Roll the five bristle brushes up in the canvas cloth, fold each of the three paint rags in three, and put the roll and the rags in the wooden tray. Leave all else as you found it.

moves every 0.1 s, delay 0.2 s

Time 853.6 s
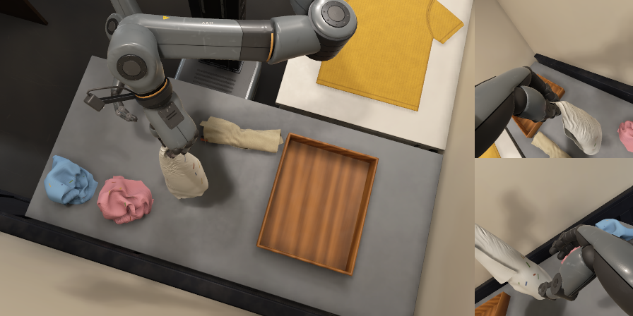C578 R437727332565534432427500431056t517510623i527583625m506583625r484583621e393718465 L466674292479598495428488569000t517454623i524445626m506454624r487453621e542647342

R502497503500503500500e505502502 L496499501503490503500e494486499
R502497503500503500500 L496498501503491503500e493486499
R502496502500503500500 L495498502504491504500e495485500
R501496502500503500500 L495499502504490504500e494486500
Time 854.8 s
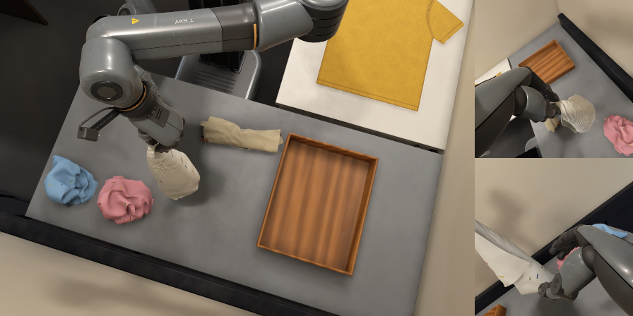C578 R438723335555534424419500441056t517510623i527583625m506583625r484583621e403719469 L459673294466594497409467527000t517454623i524445626m506455624r487453621e534629342

R501499501500501500500 L498499500502495502500e496495500
R501499501 L499499501502496501500e497493501
R501499501500501500500 L499500501501497501500
hold
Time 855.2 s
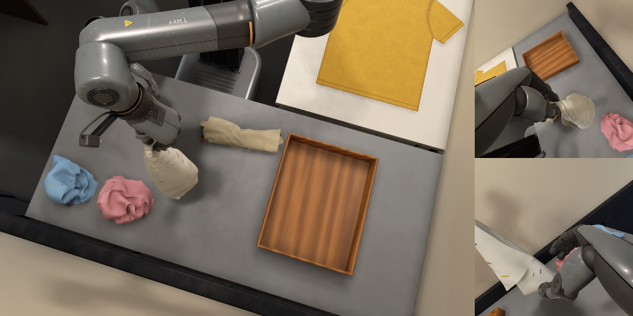C578 R438722335553534422417500444056t517510623i527583625m506583625r484583621e405719469 L457673294462593497408463516000t517454623i524445626m506455623r487453621e532626342

L500499500
hold
hold
hold
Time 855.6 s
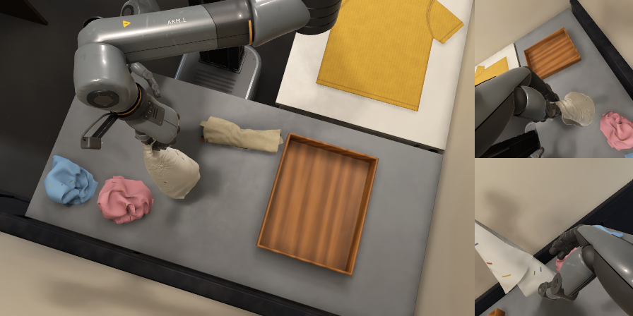C578 R439722336552534422417500445056t517510623i527583625m506583625r484583621e405719469 L457673295462592497408462513000t517454623i524445626m506455623r487453621e532625342

hold
hold
hold
hold
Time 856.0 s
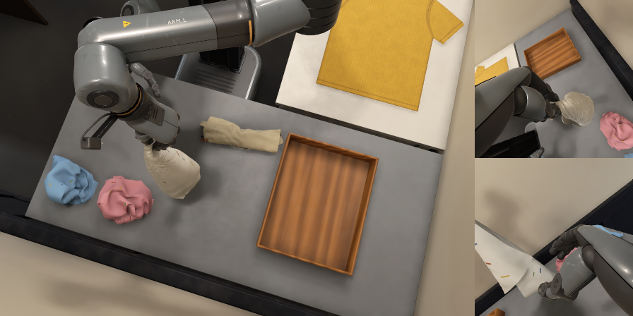C578 R439722335552534422417500445056t517510623i527583625m506583625r484583621e405719469 L457673294462592497408462513000t517454623i524445626m506455623r487453621e532625342

hold
hold
hold
hold
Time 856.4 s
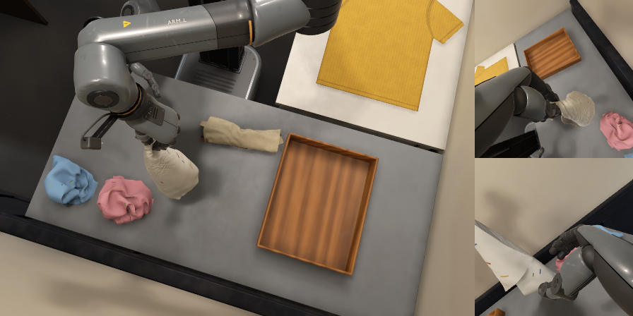C578 R439722335552534422417500445056t517510623i527583625m506583625r484583621e405719469 L457673294462592497408462513000t517454623i524445626m506455623r487453621e532625342

hold
hold
hold
hold
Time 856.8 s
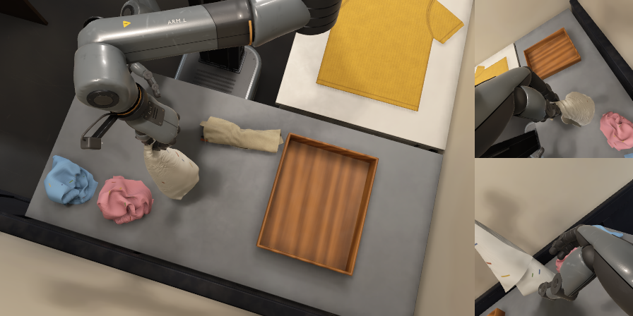C578 R439722335552534422417500445056t517510623i527583625m506583625r484583621e405719469 L457673294462592497408462513000t517454623i524445626m506455623r487453621e532625342

hold
hold
hold
hold
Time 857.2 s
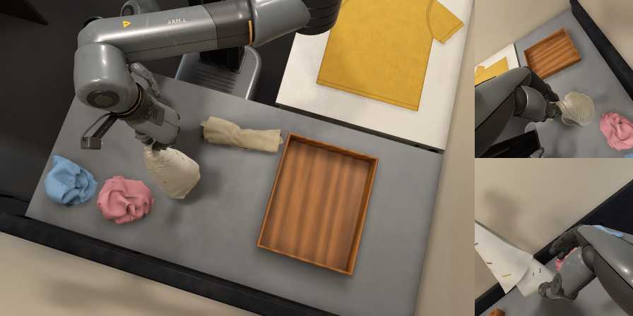C578 R439722335552534422417500445056t517510623i527583625m506583625r484583621e405719469 L457673294462592497408462513000t517454623i524445626m506455623r487453621e532625342

hold
hold
hold
hold
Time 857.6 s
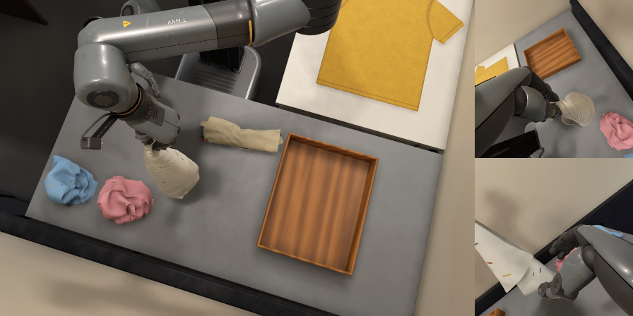C578 R439722335552534422417500445056t517510623i527583625m506583625r484583621e405719469 L457673294462592497408462513000t517454623i524445626m506455623r487453621e532625342

hold
hold
hold
hold
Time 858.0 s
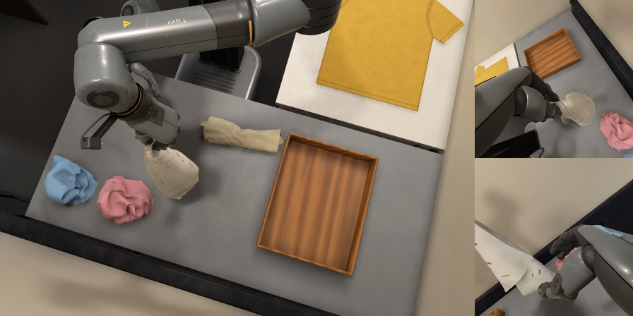C578 R439722335552534422417500445056t517510623i527583625m506583625r484583621e405719469 L457673294462592497408462513000t517454623i524445626m506455623r487453621e532625342

hold
hold
hold
hold
